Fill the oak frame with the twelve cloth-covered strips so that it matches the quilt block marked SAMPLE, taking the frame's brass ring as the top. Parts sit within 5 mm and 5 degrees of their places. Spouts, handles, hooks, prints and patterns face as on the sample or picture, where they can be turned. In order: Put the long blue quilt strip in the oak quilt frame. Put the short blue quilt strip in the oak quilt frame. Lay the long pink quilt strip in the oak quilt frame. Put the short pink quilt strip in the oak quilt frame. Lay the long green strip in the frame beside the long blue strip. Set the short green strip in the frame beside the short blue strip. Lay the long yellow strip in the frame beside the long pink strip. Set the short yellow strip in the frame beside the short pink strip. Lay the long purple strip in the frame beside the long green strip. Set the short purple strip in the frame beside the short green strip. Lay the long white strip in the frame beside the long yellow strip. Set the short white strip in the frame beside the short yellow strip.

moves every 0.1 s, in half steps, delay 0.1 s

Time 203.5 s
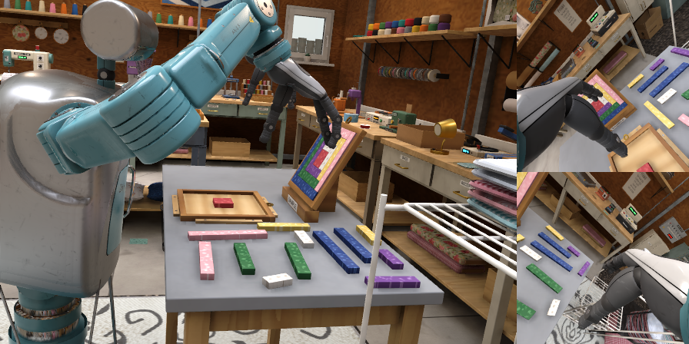C514 R520537454500600500599500516096t515488623i521606624m504606625e469524391 L509531552500600500401500484096t515512623i521394624m504394625e454508610

hold
B500501505
B500505518
B500509535
B500513550
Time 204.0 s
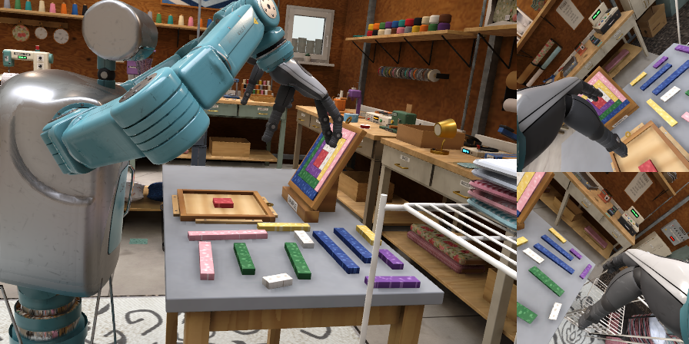C514 R522537460500600500598500520096t515488623i521606624m504606625e472524394 L507531558500600500402500480096t515512623i521394624m504394625e452508613

B500515559
B501516563
B501516562
B500514555
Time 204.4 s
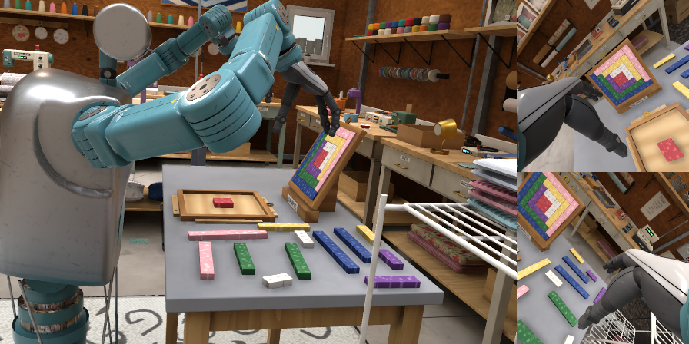C514 R526537492500600500593500538096t515488623i521606624m504606625e488524417 L493531586500600500407500462096t515512623i521394624m504394625e431508629

B500511544
B500507528
B500503511
hold
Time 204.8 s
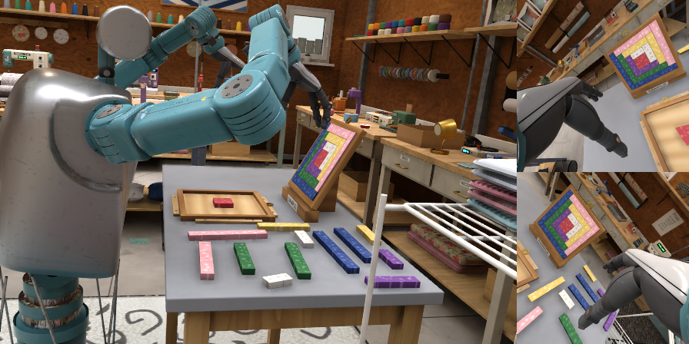C514 R526537513500600500588500548096t515488623i521606624m504606625e499524437 L482531602500600500412500452096t515512623i521394624m504394625e412508638

hold
Rm500499500 B500500501
Ri498500500m500485500
Ri496500500m500453485
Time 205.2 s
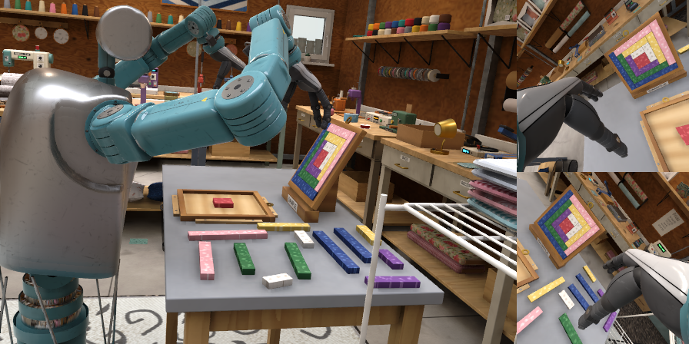C514 R526537513500600500588500548096t515488623i521606624m504606625e499524437 L482531602500600500412500452096t515512623i521394624m504394625e412508638

Ri495500500m501445465
Rm502457453
Ri498500500m502481463
hold
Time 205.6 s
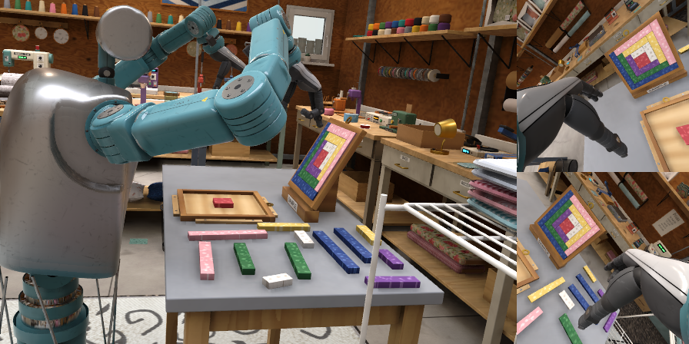C514 R526537513500600500588500548072t515488623i516604624m505546586e499524437 L482531602500600500412500452096t515512623i521394624m504394625e411508639

hold
hold
R506508498500502500500t500505501i499495501
R511518496500504500500t500511501i499489501
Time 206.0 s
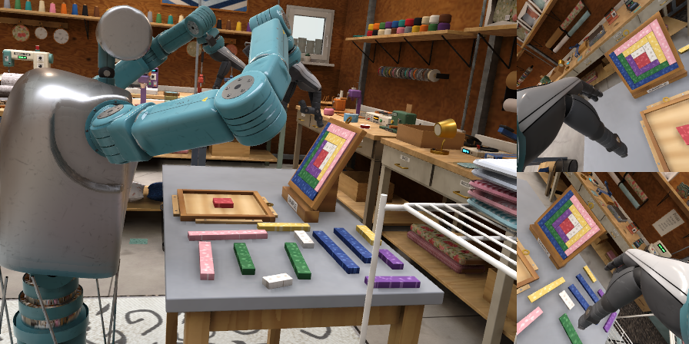C514 R526537513500600500588500548071t515488623i516605624m506543574e499524437 L482531602500600500412500452096t515512623i521394624m504394625e411508639

R518532491500506500500t500512501i500488501
R524542489500506500500t500511499i500487495
R529554487500508500500t500511494i500487488
R533562486500510500500t500512486i501487483
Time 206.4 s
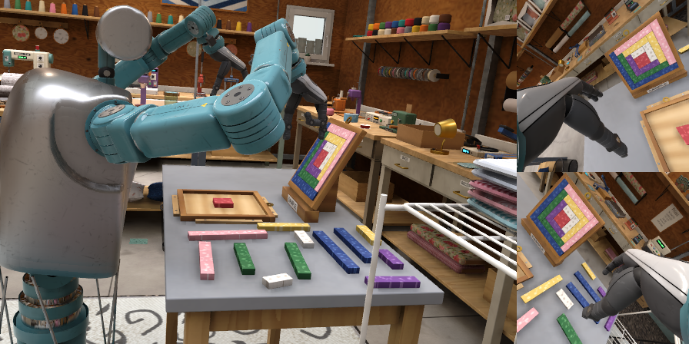C514 R530545511500600500590500544048t515502624i515588623m506543574e498528435 L482531602500600500412500452096t515512623i521394624m504394625e411508639

R533568486500510500500t500511484i501490487
R533572486500510500500t500509488i501490494
R532578484500510500500t501511494i500497499
R532582484500510500500t501503498i501495500
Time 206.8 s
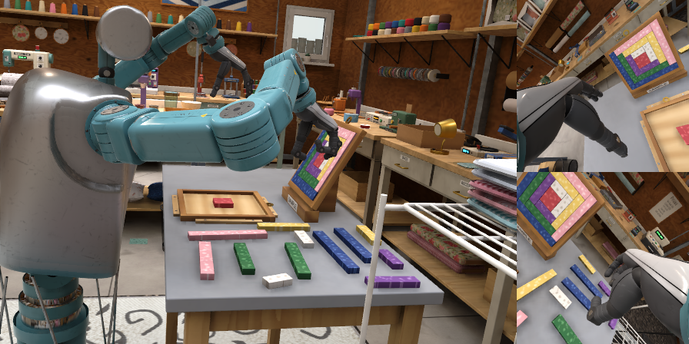C514 R537559508500600500593500537027t516516608i516574608m506543574e498534432 L482531602500600500412500452096t515512623i521394624m504394625e411508639

R533586486500508500500t501504499
R533590486502508499500t500502499e494524489
R535594485501510497500e495522491
R533596486499510498500t500499500i500498499e499520496
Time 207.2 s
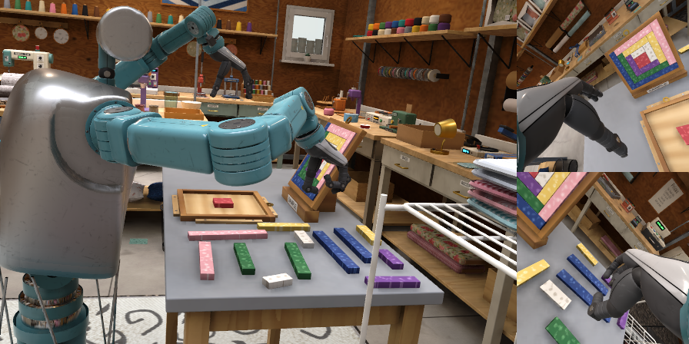C514 R544579505500600500595500531020t517522606i517570608m506543574e496540429 L482531602500600500412500452096t515512623i521394624m504394625e411508639

R529594485500510500500t500502499i500496498m500500497
R526586488502508499500t500501500i499501500m500501500
R520566490m500500501
R513542495500502500500
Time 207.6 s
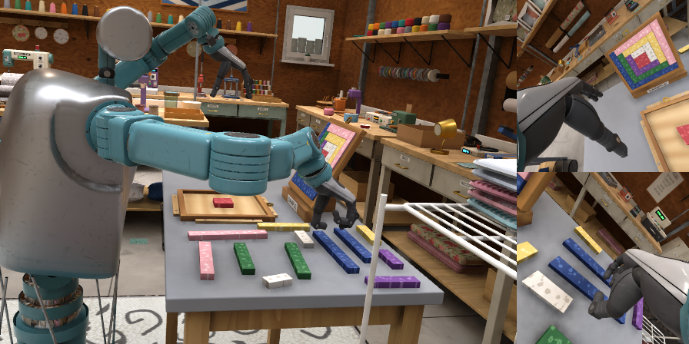C514 R551598502500600500597500525018t516523606i517569607m506544573e496545428 L482531602500600500412500452096t515512623i521394624m504394625e411508639

R506518498i500501500
R500506500
hold
hold
R500514500499502498500
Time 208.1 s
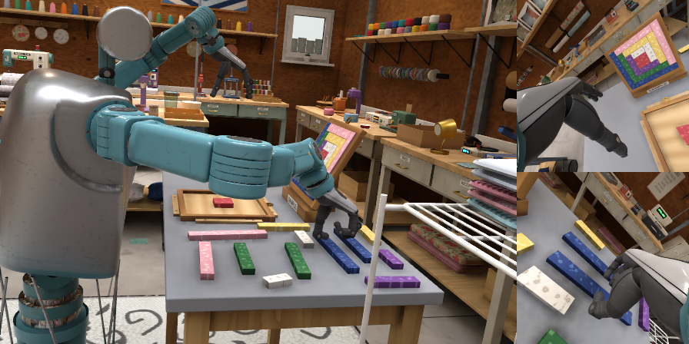C514 R552602501500600500597500524019t516523606i517571608m506543575e497546429 L482531602500600500412500452096t515512623i521394624m504394625e411508639

R498530501
R498532501
R501522502
hold
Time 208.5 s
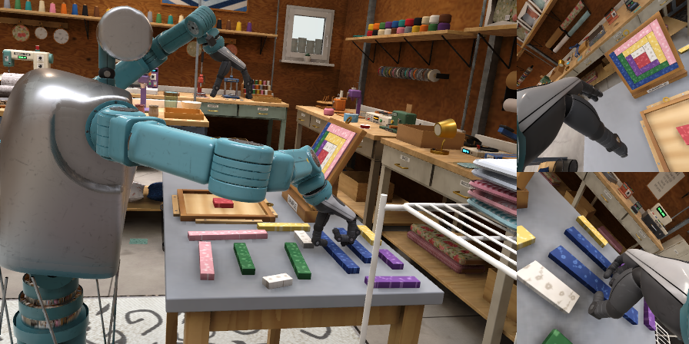C514 R552606501500600500597500523019t516523606i517571608m506543575e497548429 L482531602500600500412500452096t515512623i521394624m504394625e411508639

R500502500
R500500500
hold
Rt500502500i500497500
Rt501505500i501495500
hold
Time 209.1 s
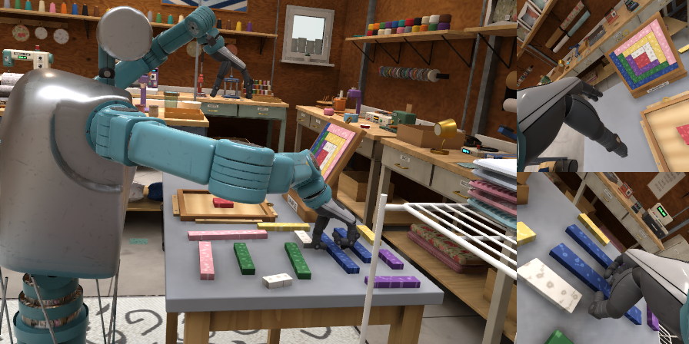C514 R552608501500600500597500523018t516523606i517570608m506543575e497548429 L482531602500600500412500452096t515512623i521394624m504394625e411508639

Ri501495500
Ri500495500
Rt500497500i500499500
Rt500500499i500499499m500500498
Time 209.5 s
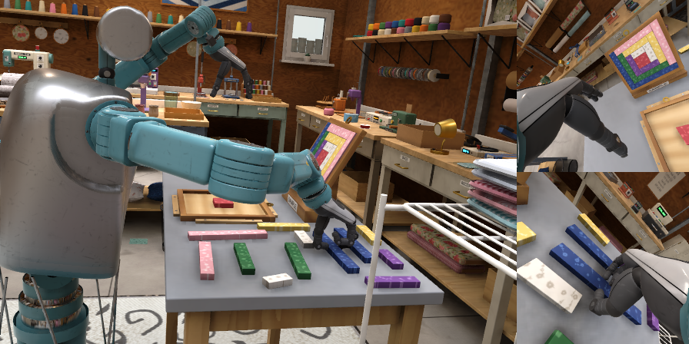C514 R552608502500600500597500524012t517527606i518565608m506543575e497548429 L482531602500600500412500452096t515512623i521394624m504394625e411508639

Rt500503499i501497498m500500497
Rt500504499m500500497
Rt500505499i500495498m500500497
R500498500i500494498m500500497
R500490500i501494498m500500497
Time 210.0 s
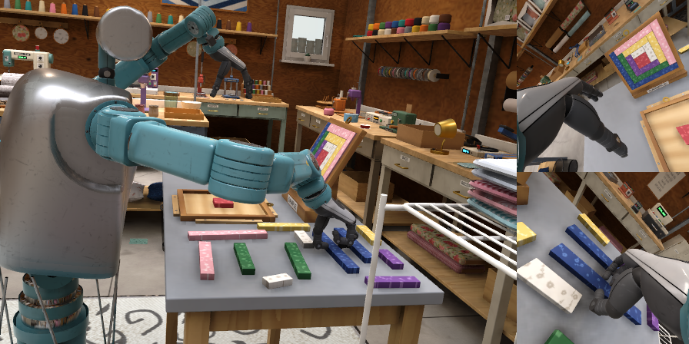C514 R552608502500600500597500524012t517527606i518565607m506543571e497548429 L482531602500600500412500452096t515512623i521394624m504394625e411508639

R500478500m500500497
R496466506500498500500m500500497
R487458516500492500500
R474460533500484500500m500500497
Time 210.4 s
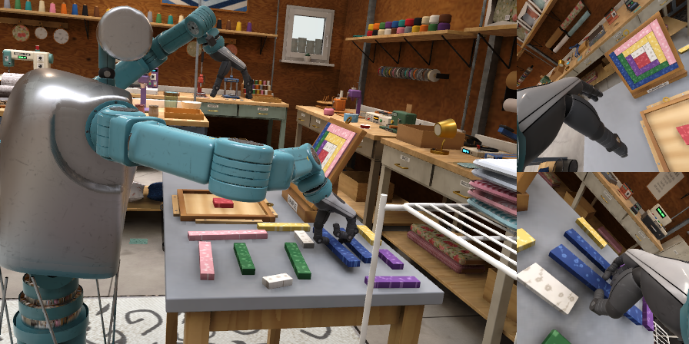C514 R551603502500600500597500524011t517528607i518564608m506543567e497547429 L482531602500600500412500452096t515512623i521394624m504394625e411508639

R459466551500476500500
R447472564501468502500e513486519
R440476574501464502500m500501498
R437486577500464500500
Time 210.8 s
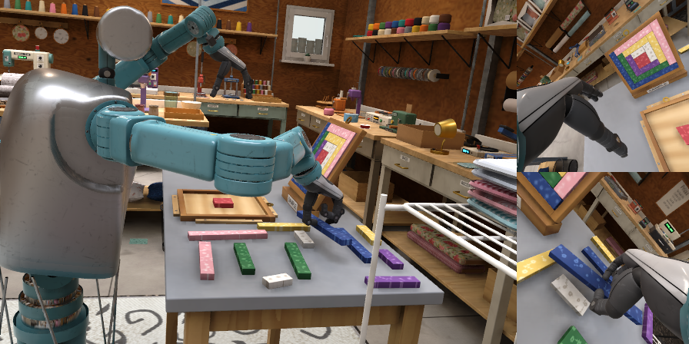C514 R543596512500600500592500540011t517528607i518565608m506543565e499545431 L482531602500600500412500452096t515512623i521394624m504394625e411508639

R439496576500464500500
R439500578503462501500
R437500577503462501500e524494547
R437500577501462502500
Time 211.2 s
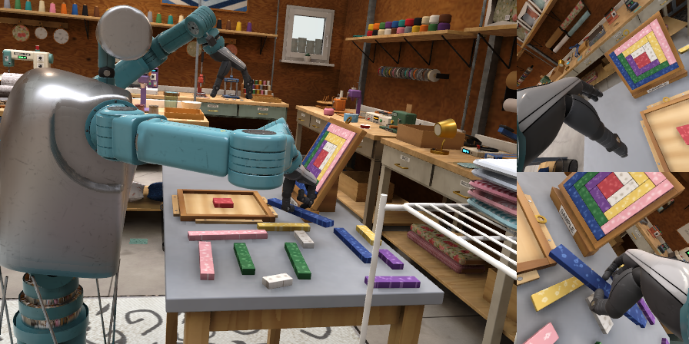C514 R530594529500600501577500564012t517528607i518565608m506544563e503545439 L482531602500600500412500452096t515512623i521394624m504394625e411508639

R439498576501462502500
R439500576501462502500
R439500576503464501500
R437500577500464500500e520496565
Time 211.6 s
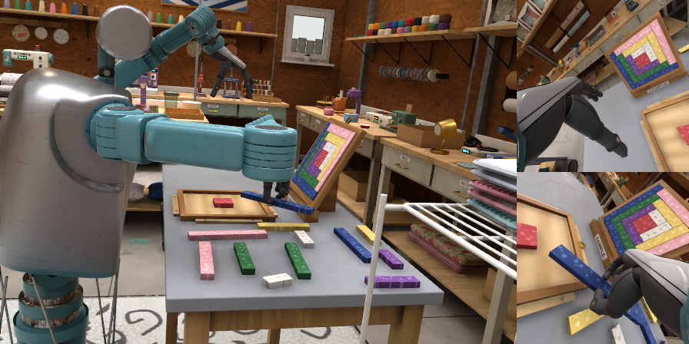C514 R516594545499600501556500583012t517528607i518565608m506544563e509544451 L482531602500600500412500452096t515512623i521394624m504394625e411508639

R437500577500462500500e516494573
R439500578501462502500e513496574
R439500578501464502500e510500578
R439500576501464502500e505500577
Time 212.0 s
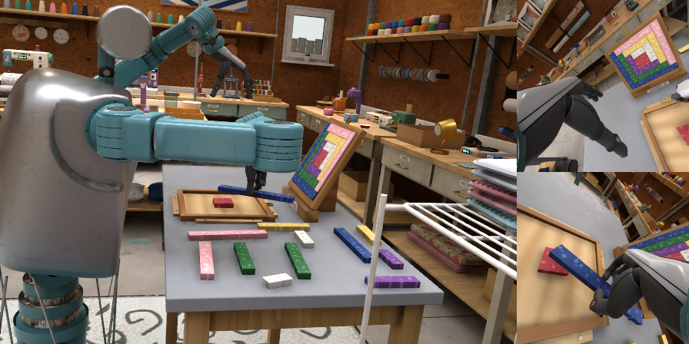C514 R503594562498600500532500595012t517528607i518565608m506544563e512543467 L482531602500600500412500452096t515512623i521394624m504394625e411508639

R437498577503462501500
R437502577502462499500
R439508576500464500500
R445516570501468502500
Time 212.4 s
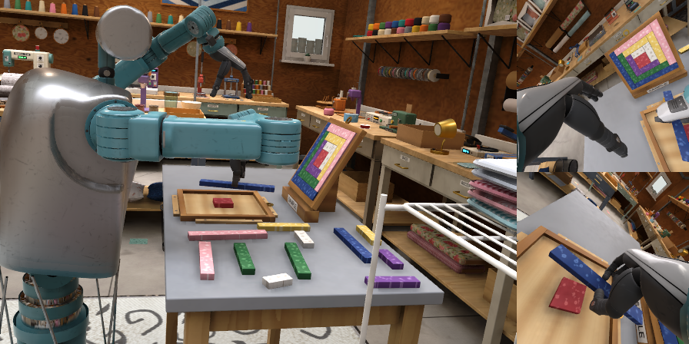C514 R489594578498600500504500600012t517528607i518565608m506544563e512544485 L482530602500600500412500452096t515512623i521394624m504394625e411508639

R452520560501470502500
R463520544502478499500e486512550
R476518528502486499500e490506531
R490510514
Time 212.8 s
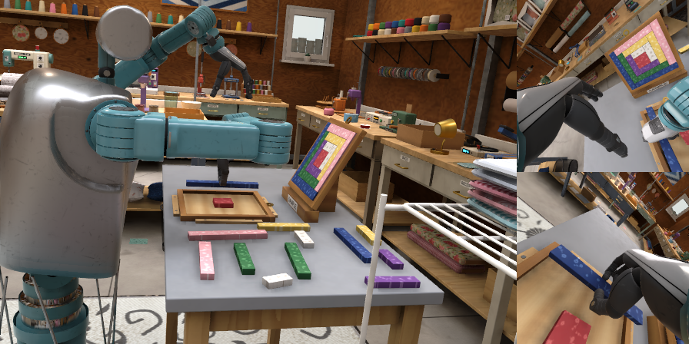C514 R479598591497600499483500598012t517528607i518565608m506544563e509547500 L482531602500600500412500452096t515512623i521394624m504394625e411508639

hold
hold
hold
R499508498499500503500
